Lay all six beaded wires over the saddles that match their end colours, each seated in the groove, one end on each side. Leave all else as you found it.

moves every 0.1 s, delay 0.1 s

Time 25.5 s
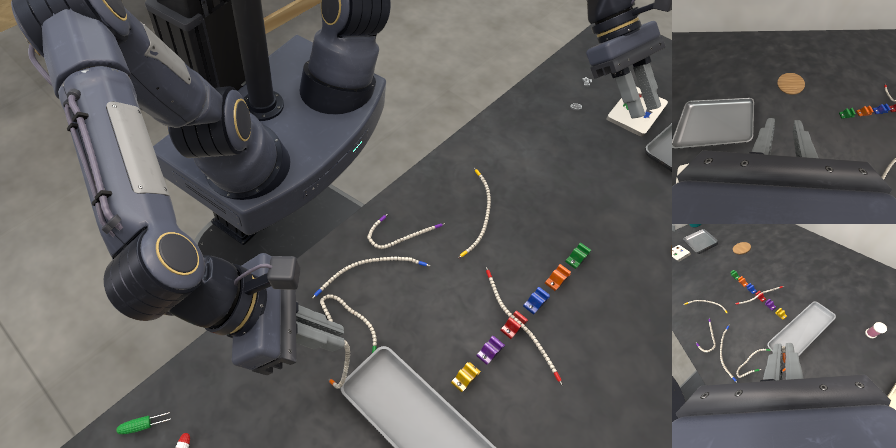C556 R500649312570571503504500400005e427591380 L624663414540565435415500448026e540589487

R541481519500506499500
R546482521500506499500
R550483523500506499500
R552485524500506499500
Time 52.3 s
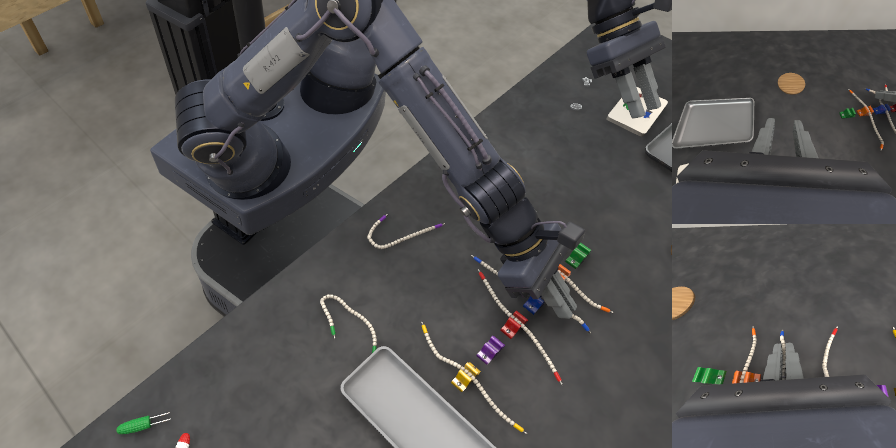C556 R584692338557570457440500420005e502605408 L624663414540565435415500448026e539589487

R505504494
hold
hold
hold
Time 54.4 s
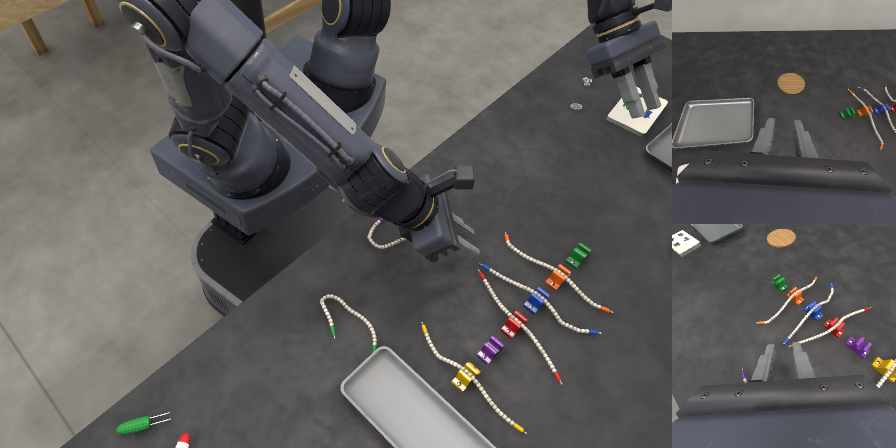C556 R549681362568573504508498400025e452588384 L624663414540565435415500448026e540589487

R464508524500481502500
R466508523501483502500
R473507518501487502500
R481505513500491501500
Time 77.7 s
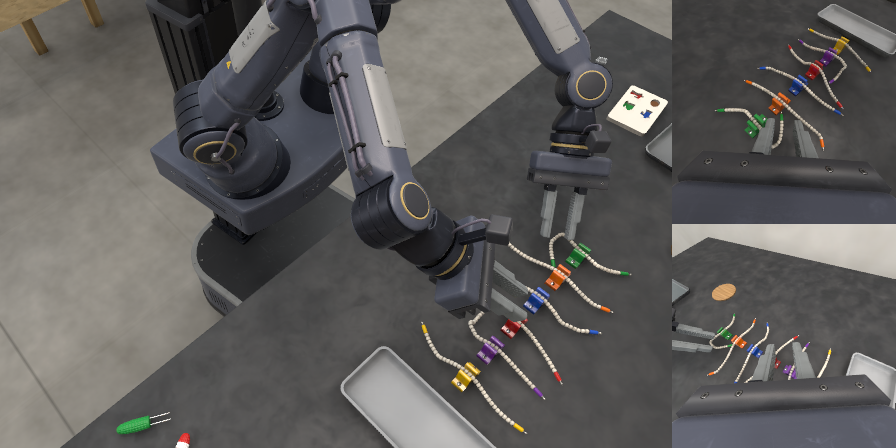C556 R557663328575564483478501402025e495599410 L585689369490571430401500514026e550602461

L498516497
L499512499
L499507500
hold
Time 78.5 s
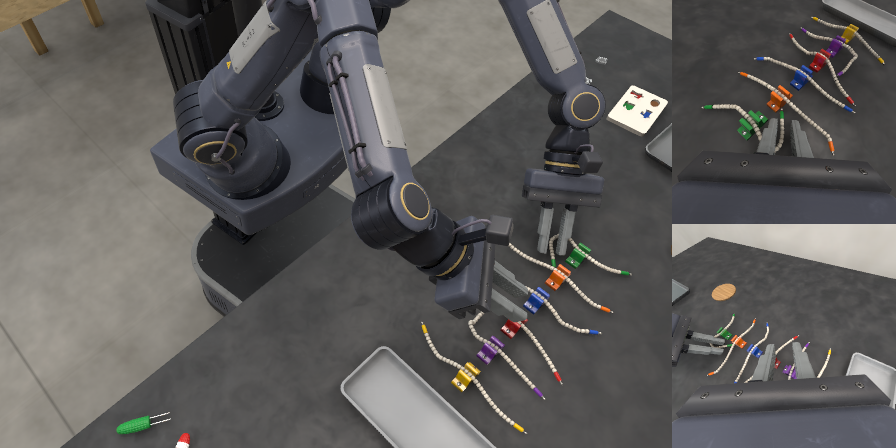C556 R557663328575564483478501402025e495599410 L585696368490571430401500514018e554606459

hold
hold
hold
hold
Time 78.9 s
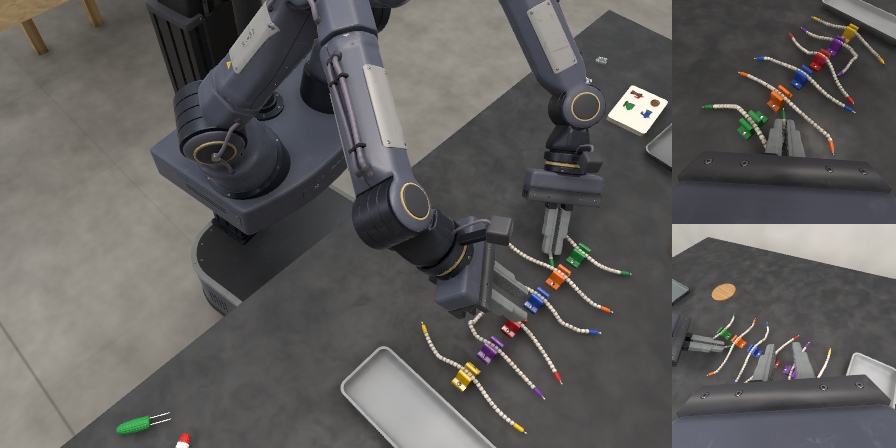C556 R557663328575564483478501402025e495599410 L585696368490571430401500514004e554606458

hold
hold
hold
L499499500
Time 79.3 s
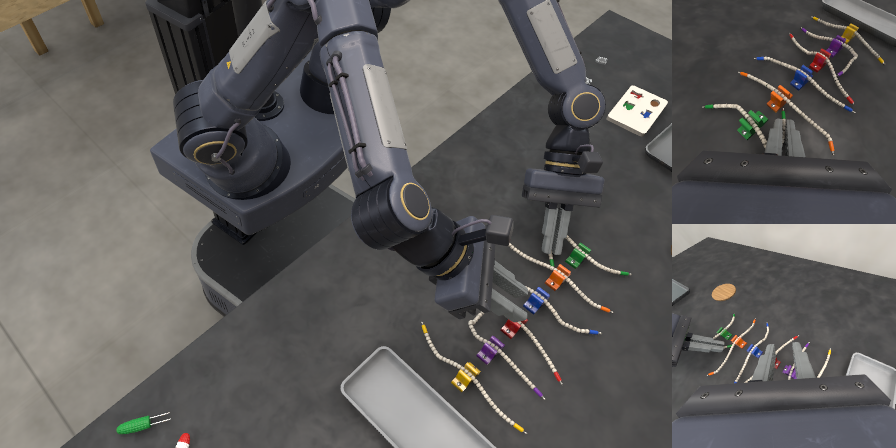C556 R557663328575564483478501402025e495599410 L585696368490571430401500514004e554606458

hold
hold
hold
L499499503500504500500
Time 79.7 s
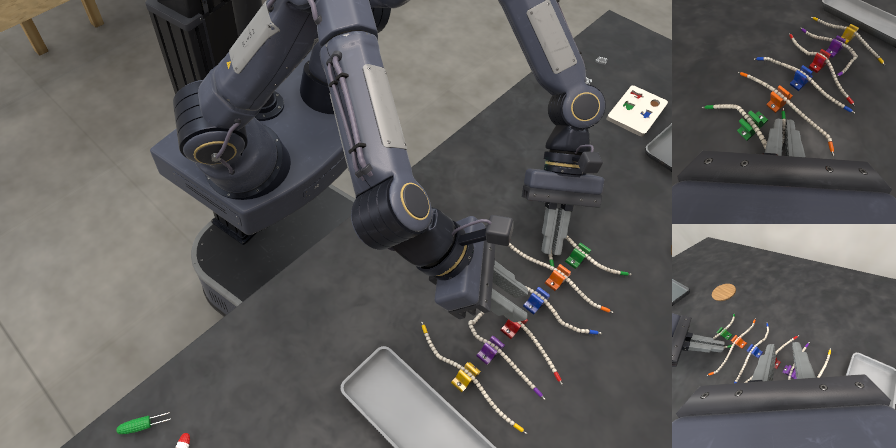C556 R557663328575564483478501402025e495599410 L585696368490571430401500514004e553606458

L498498506500508500500
L497497509500513500500
L495497510500517500500
L495498510500519500500
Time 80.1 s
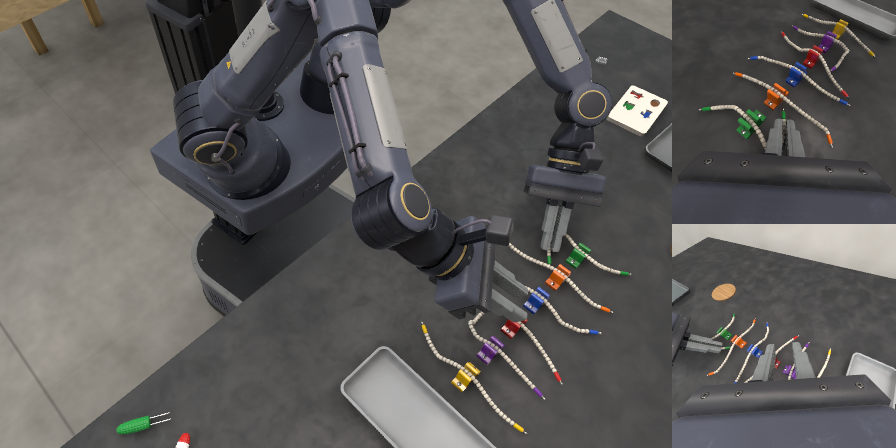C556 R557663328575564483478501402025e495599410 L584695370483571431403500524004e555607459

L495499509500519500500
L494499508500519500500
L494498508500519500500
L494499509500519500500
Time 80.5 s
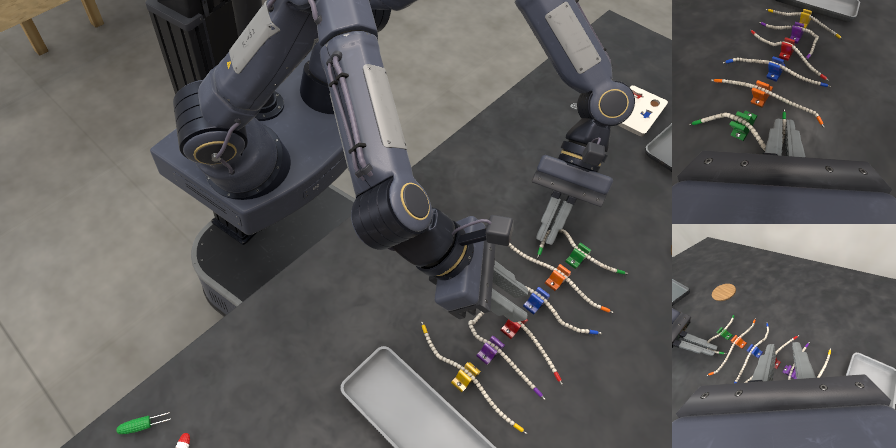C556 R557663328575564483478501402025e495599410 L582695373465571439413500549004e559610459

L495499509500517500500
L495500507500514500500
L497499504500509500500
L498499502500505500500
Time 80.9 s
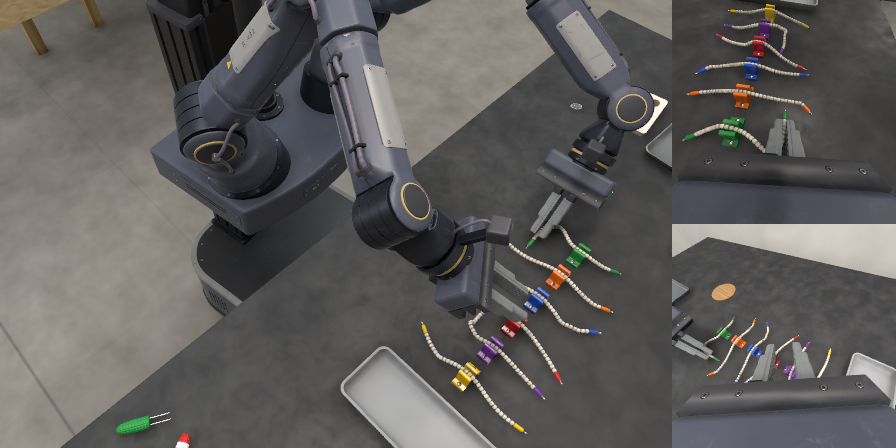C556 R557663328575564483478501402025e495599410 L581695377452571449427500569004e562615457

hold
hold
hold
hold
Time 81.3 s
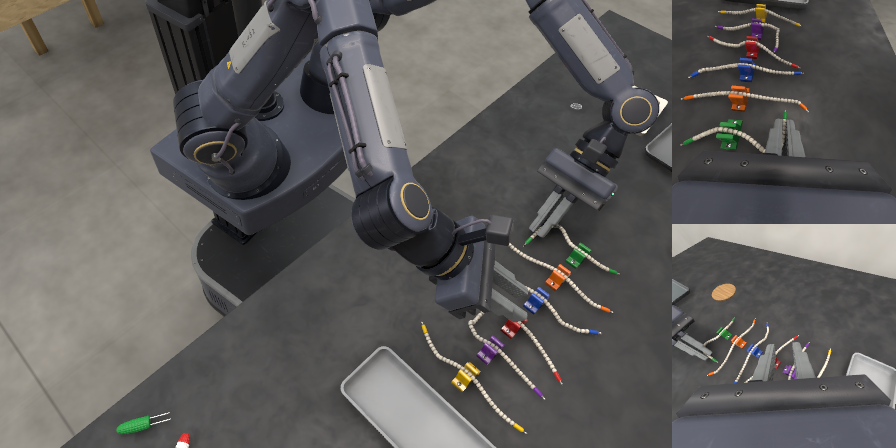C556 R557663328575564483478501402025e495599410 L580695377449571451431500572004e563616456

hold
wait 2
L499499501500500500515
hold
hold
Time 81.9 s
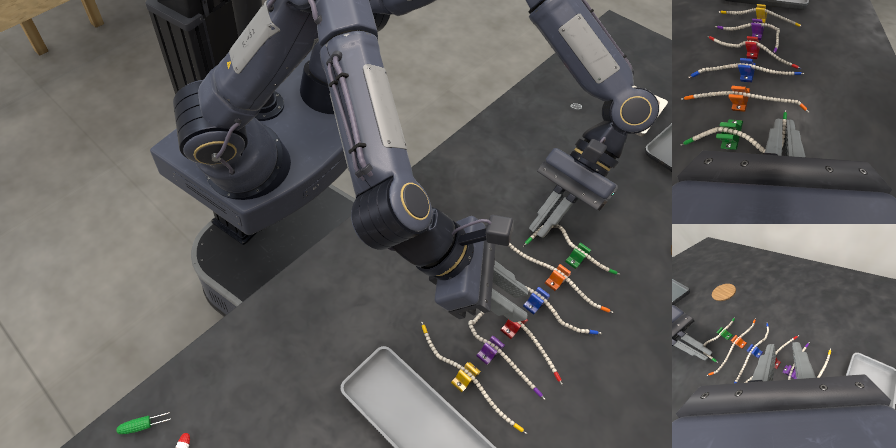C556 R557663328575564483478501402025e495599410 L580695377449571451430500572004e563616456

hold
hold
hold
L499497500
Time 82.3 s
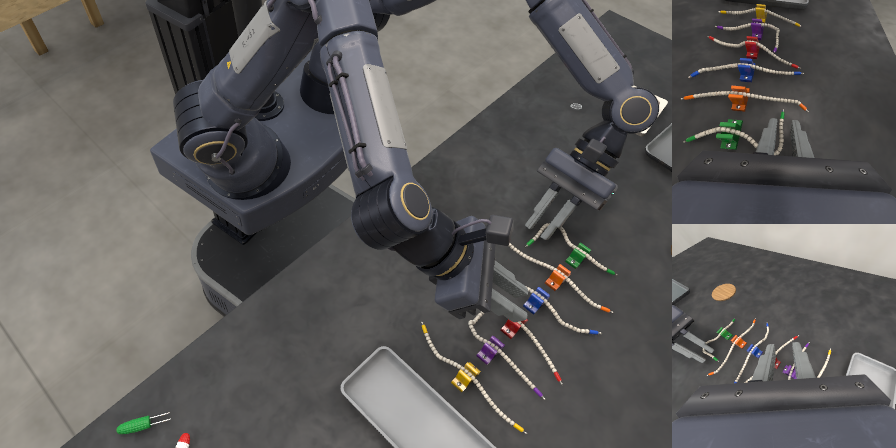C556 R557663328575564483478501402025e495599410 L580695377449571451430500572019e563616457

L499487500
L500474501499499500508
L502464506499495500500
L505462512500491500509
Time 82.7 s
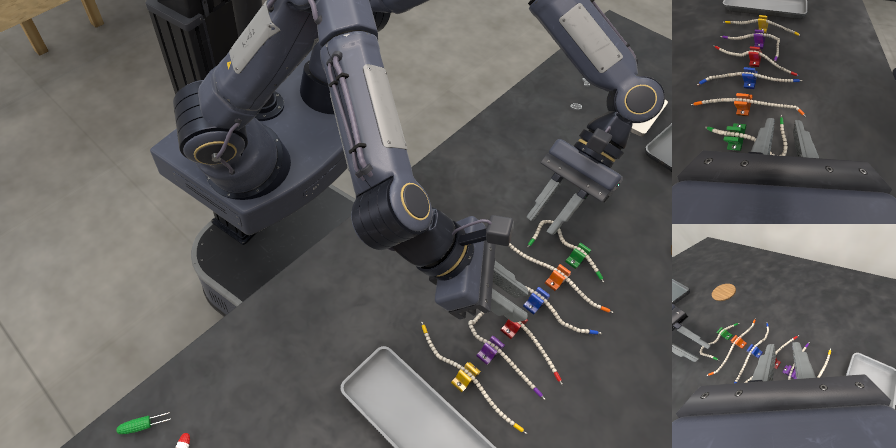C556 R557663328575564483478501402025e495599410 L580690377450571450430500571027e562614458

L508463517500486500500
L510467520499482501509
L511469521499481501500
L510472520499483500504
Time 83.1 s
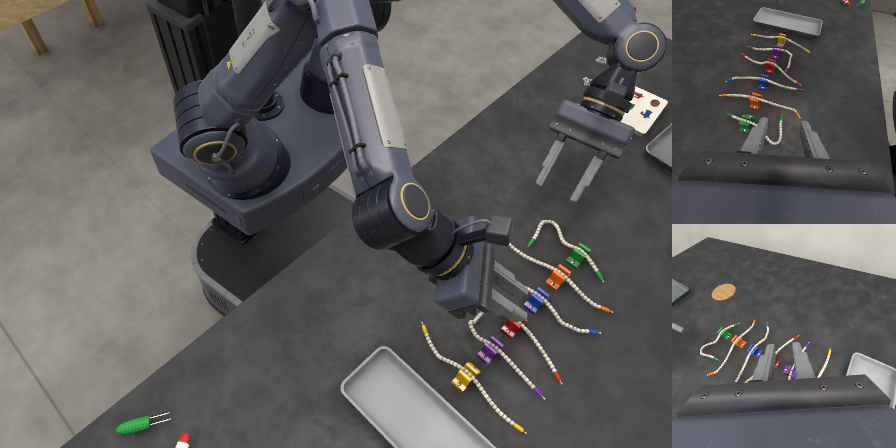C556 R557663328575564483478501402025e495599410 L584674384461570440416500554045e556603468

L508478516500487500500
L505486511500491500500
L503493506
L500497502
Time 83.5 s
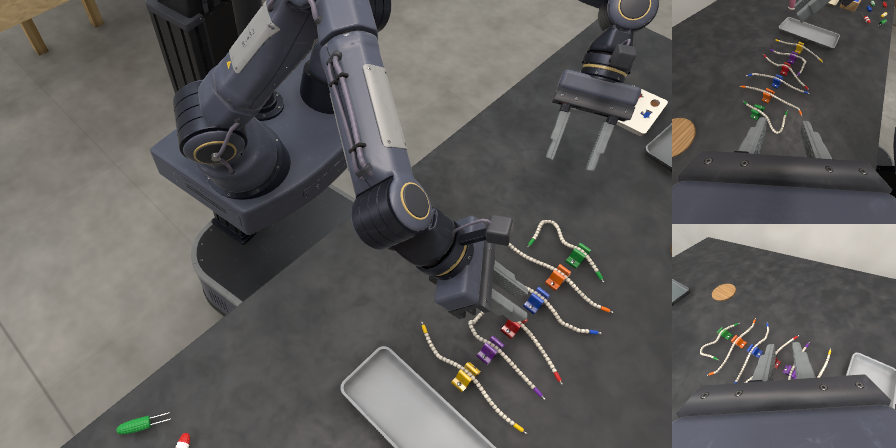C556 R557663328575564483478501402025e495599410 L588666390472569434408500539049e550596477

L499499500500500500500
hold
hold
hold
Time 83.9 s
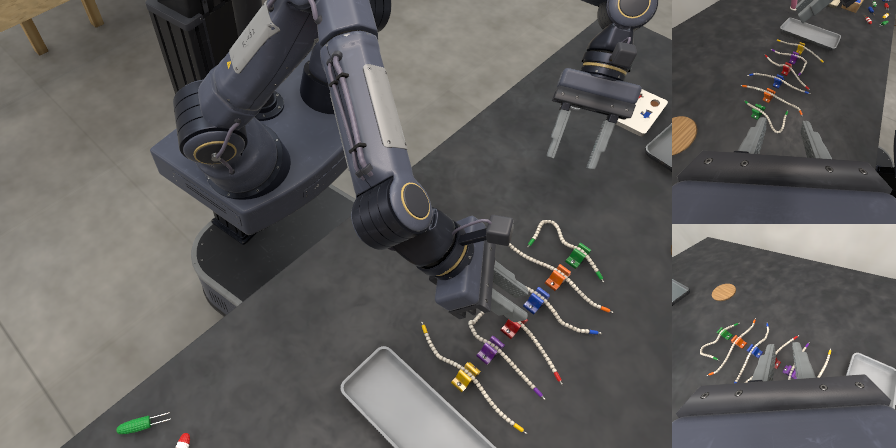C556 R557663328575564483478501402025e495599410 L588666390472569434408500539049e550596478

hold
hold
hold
hold
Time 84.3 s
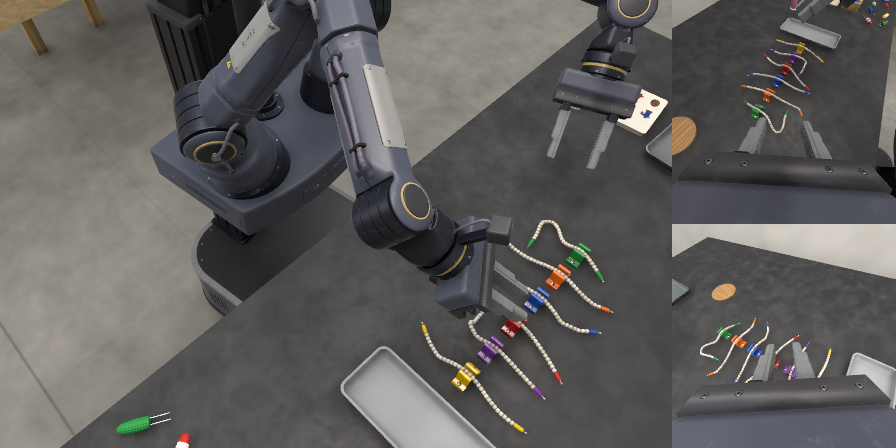C556 R557663328575564483478501402025e495599410 L588666390472569434408500539049e549596478

done
